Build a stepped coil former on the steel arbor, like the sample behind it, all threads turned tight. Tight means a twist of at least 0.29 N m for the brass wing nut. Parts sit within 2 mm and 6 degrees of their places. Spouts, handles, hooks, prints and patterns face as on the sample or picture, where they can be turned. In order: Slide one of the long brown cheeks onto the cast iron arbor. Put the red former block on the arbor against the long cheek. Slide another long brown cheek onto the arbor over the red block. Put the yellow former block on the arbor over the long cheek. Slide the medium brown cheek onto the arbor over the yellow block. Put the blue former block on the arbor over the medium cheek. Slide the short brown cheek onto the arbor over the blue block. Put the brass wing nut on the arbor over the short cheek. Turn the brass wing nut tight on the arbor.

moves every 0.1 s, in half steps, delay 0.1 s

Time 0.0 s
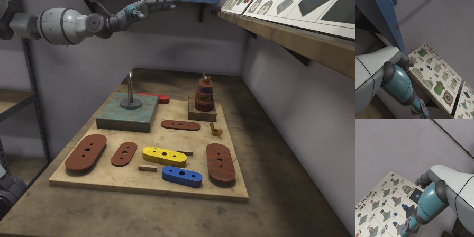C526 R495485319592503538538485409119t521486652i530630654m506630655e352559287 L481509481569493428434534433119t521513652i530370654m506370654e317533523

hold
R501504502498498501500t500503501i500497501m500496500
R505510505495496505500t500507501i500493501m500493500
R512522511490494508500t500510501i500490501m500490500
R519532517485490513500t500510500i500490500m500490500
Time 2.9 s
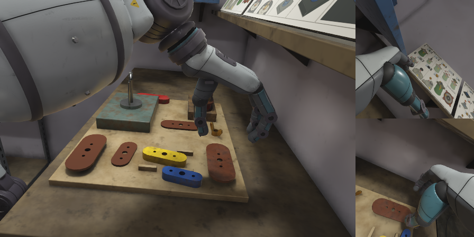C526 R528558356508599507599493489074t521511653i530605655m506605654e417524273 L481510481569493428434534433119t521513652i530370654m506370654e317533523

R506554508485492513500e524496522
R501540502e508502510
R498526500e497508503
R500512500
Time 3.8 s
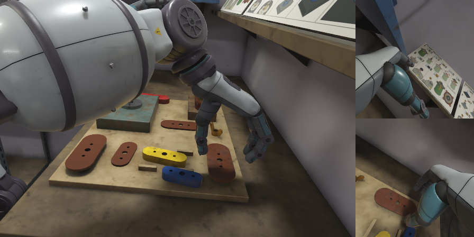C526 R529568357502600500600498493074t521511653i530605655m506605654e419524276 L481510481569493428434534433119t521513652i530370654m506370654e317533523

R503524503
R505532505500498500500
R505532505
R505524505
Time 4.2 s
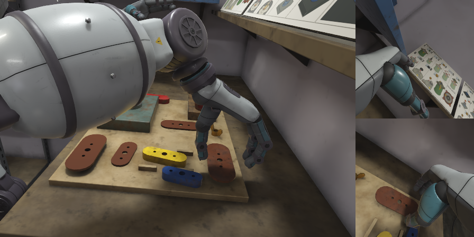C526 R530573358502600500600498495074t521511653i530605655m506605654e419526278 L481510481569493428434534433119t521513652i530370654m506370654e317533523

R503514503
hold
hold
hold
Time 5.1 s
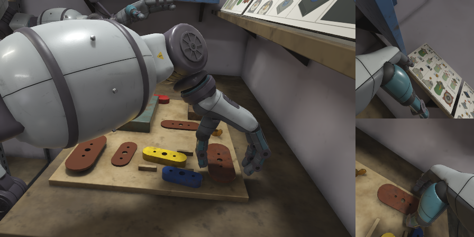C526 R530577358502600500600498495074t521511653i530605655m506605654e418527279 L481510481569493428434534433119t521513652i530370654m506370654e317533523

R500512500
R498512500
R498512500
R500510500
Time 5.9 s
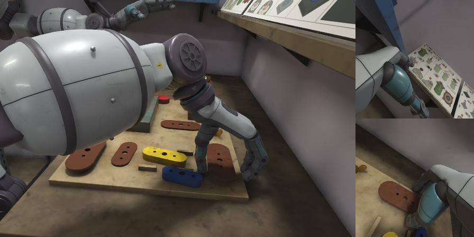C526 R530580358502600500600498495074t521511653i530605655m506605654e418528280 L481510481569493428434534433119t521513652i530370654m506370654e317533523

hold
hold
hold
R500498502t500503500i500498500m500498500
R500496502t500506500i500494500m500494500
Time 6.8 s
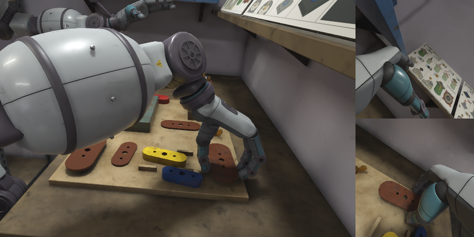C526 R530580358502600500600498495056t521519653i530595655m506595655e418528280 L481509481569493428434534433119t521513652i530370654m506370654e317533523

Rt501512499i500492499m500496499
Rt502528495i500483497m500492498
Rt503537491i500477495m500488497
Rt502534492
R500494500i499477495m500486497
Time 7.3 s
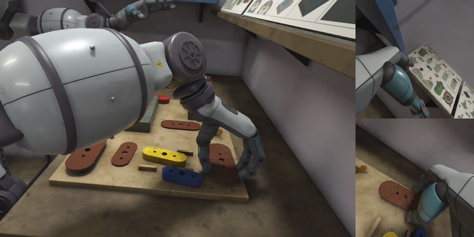C526 R530580358502600500600498495052t522522653i530594655m506595655e418528280 L481510481569493428434534433119t521513652i530370654m506370654e317533523

R500488500t502529493i499479495m501487497
R500478500t502525495i499482497m501489498
R500472500t502521496i500485497m501491498
R500468500t501519497i500487498m500492498
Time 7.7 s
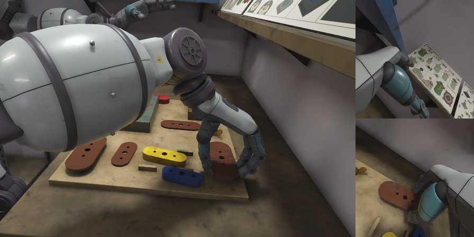C526 R530576358502600500600498495052t521521653i530593655m506594655e418527279 L481509481569493428434534433119t521513652i530370654m506370654e317533523

R500470498t501517497i500489498m500493498
R500480498t501516497i500490498
Rt501515498m500494499
R500500500t501518498
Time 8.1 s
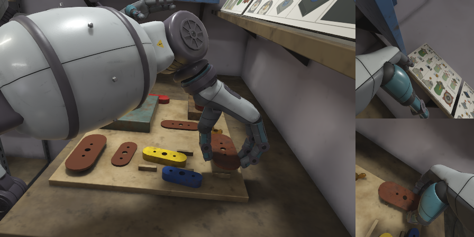C526 R530572358502600500600498495053t521520653i530592654m506593654e419526278 L481509481569493428434534433119t521513652i530370654m506370654e317533523

Rt501522497i500487498m500493499
R500498502t501523496m500492498
R497488505t501522496
R489474512t501520497i499487498
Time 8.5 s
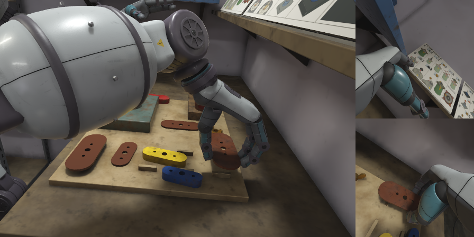C526 R530572358502600500600498495053t521520653i530593655m505594655e419526279 L481510481569493428434534433119t521513652i530370654m506370654e317533523

R471460528
R453452544t501519497i499488498m501493498e505496503
R441446560500502500500t501518497i500489498e508500510
R435440565t501517497e512502517
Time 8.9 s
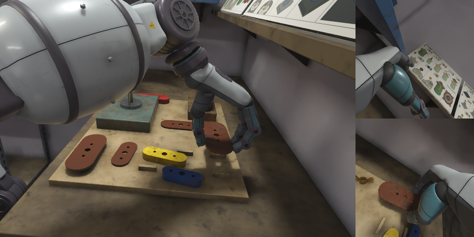C526 R523563365503600500600497495053t521520653i530593655m506594654e420526279 L481509481569493428434534433119t521513652i530370654m506370654e317533523

R430442570501502502500e514506526
R430442570t501519497e517506531
R430444572501502502500t501521497i499488498e520508538
R427448573t501522497i499487498e520510544
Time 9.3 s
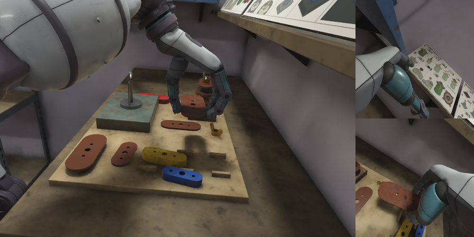C526 R509550379503600501600497493053t521520653i530592655m506593654e423527285 L481509481569493428434534433119t521513652i530370654m506370654e317533523

R425458575500502500500e519514550
R422470578500502500500t501521497e517516557
R420486580t501520497i500488498e512524562
R419494582501502502500e509526566
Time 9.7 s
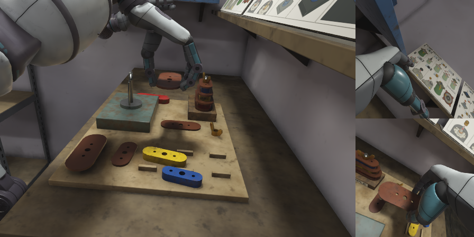C526 R493543394503600501600497492053t521520653i529593655m506594654e426531296 L481510481569493428434534433119t521513652i530370654m506370654e317533523

R417502583t501518497i500489498m500493499e506528571
R420502580e503526573
R428502571500502502500t501517497e501522566
R441506558e499518557
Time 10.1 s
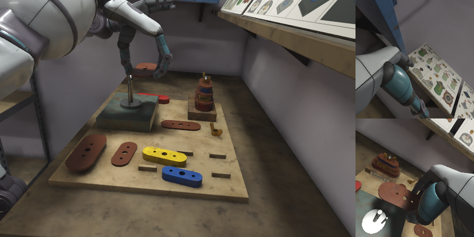C526 R476543411503600502600497491053t521520653i530593655m506594655e427536310 L481509481569493428434534433119t521513652i530370654m506370654e317533523

R462512540e496516536
R478520522502500500500e492514517
R492514508t501519497i500489498
hold
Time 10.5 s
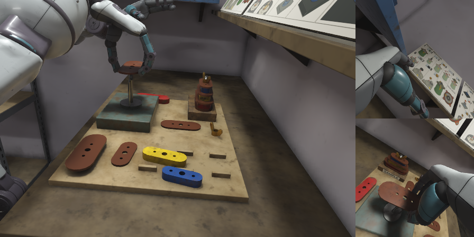C526 R469545418503600503599498490053t521520653i530592655m506593655e425539315 L481510481569493428434534433119t521513652i530370654m506370654e317533523

R500498500
hold
hold
R500502498
R501506496500498502500
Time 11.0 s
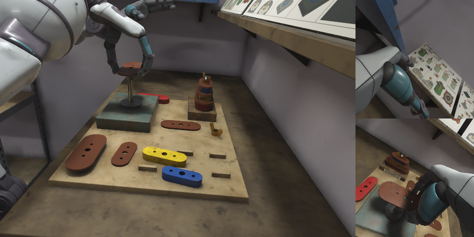C526 R468545419503600503599498490053t521520653i530592655m506593655e425539315 L481510481569493428434534433119t521513652i530370654m506370654e317533523

R499508496
R499506496
R499506498
R500506500
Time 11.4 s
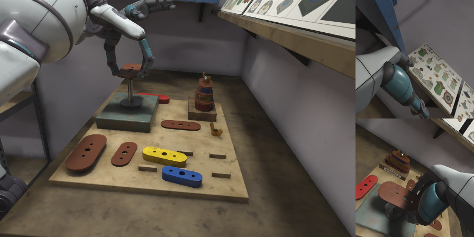C526 R468547418502600503600499491053t521520653i530592655m506593655e424539314 L481510481569493428434534433119t521513652i530370654m506370654e317533523

R500508500
R500508500
R500506500
hold
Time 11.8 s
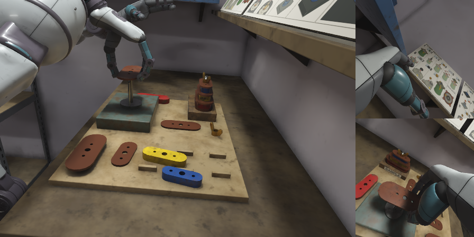C526 R468549418502600503600499491053t521520653i530592655m506593655e424540314 L481510481569493428434534433119t521513652i530370654m506370654e317533523

hold
R498512500
R498524500
R500530500
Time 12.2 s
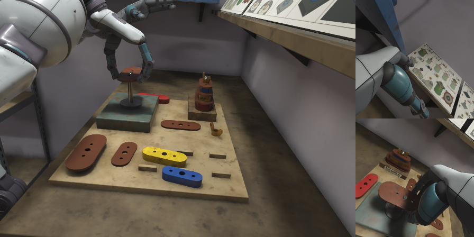C526 R468551418502600502600499491053t521520653i530592655m506593655e423541313 L481510481569493428434534433119t521513652i530370654m506370654e317533523

R500530500
R500536500e490504489
R500542500
R502546500
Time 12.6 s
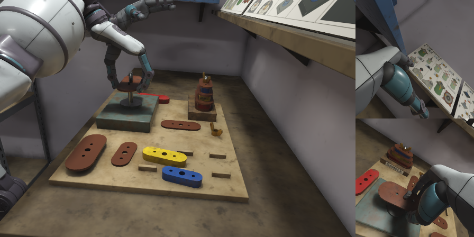C526 R468559418502600502600499491053t521520653i530592655m506593655e420542311 L481509481569493428434534433119t521513652i530370654m506370654e317533523

R500548500
R499548498
R500544498t501515499i500491499m500495499
R500536500t500505500i500497500m500498500e492504492
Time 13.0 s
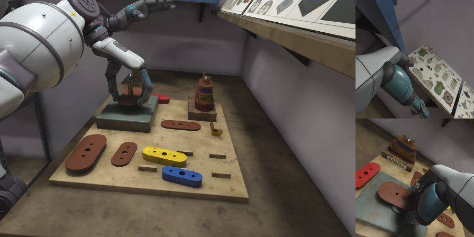C526 R468568418502600502600499491053t521520653i530592655m506593655e416545309 L481510481569493428434534433119t521513652i530370654m506370654e317533523

R500526500t500499500i500501500m500501500e497500495
R500512500e499500498
Rt500501500e498500500
R498504500498500500500t500501500i500499500m500499500
Rt500504500i500497500m500498500
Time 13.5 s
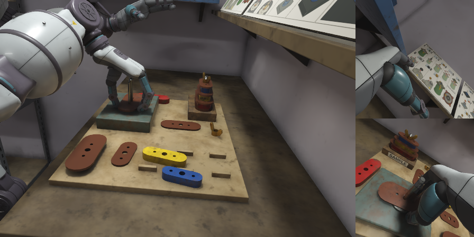C526 R468571417501600503600499491056t521518653i530594655m506595655e416545309 L481509481569493428434534433119t521513652i530370654m506370654e317533523

Rt500509499i500494499m500496499
Rt500508499m500497499
Rt500502500i500499500m500499500
R500502500t500499500i500502500m500501500
Rm500502500
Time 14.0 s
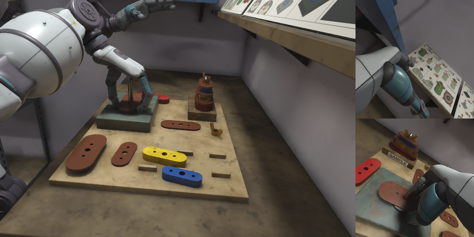C526 R468571417501600502600499491055t522519653i530594655m506594655e416545309 L481510481569493428434534433119t521513652i530370654m506370654e317533523

R500500500t500498500i500502500m500502500
R500488502500496500500t500498500m500502500
R501474504500494502500m500501500
R505464514501486506500t500500501i500502500m500501500
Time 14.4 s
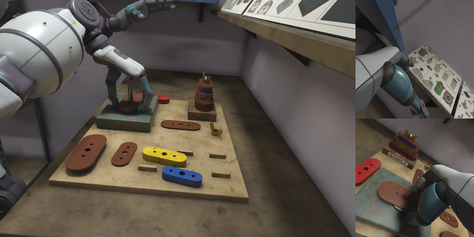C526 R468570418501600502600499492059t521517653i530596655m506597655e417544309 L481510481569493428434534433119t521513652i530370654m506370654e317533523

R509462521500476510500t500502500i500501500
R512462526499468514500
R514462530500466516500
R514464530500466518500m500499500
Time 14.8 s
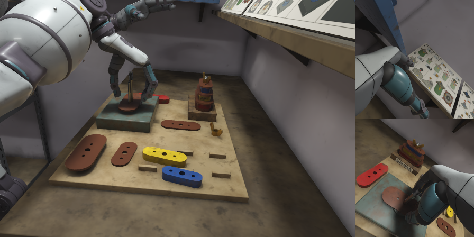C526 R470562422493600501599507510058t522519653i530597655m506597655e424539311 L481509481569493428434534433119t521513652i530370654m506370654e317533523

R512462529500464516500e542464514
R511462531500464516500e543462516
R513462532500466516500
R513464532500466518500
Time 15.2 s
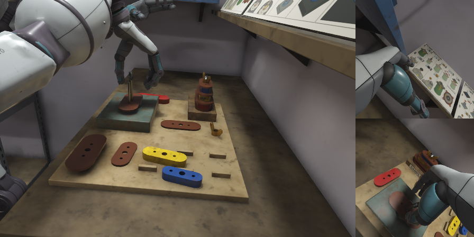C526 R472554428481598497592519535058t522519653i530597655m506597655e433532315 L481509481569493428434534433119t521513652i530370654m506370654e317533523

R513466532500464518500
R513468534500464516500
R514476536500466516500
R513488540500466516500
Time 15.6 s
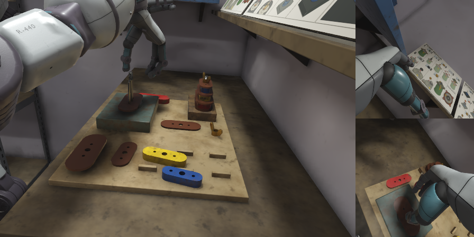C526 R474547436470595489574531559058t522519653i530597655m506596655e440525322 L481509481569493428434534433119t521513652i530370654m506370654e317533523

R515502542500466516500
R513518540500464516500
R512528536500464516500
R511536531500466516500
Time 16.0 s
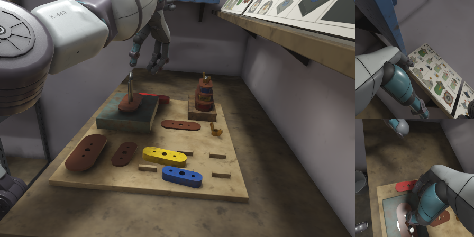C526 R476548443463591480555538574058t522519653i530597655m506596655e444521333 L481510481569493428434534433119t521513652i530370654m506370654e317533523

R510540529500466516500
R508540529500466516500
R508542529500466516500e516474547
R508544527501468515500e523462542
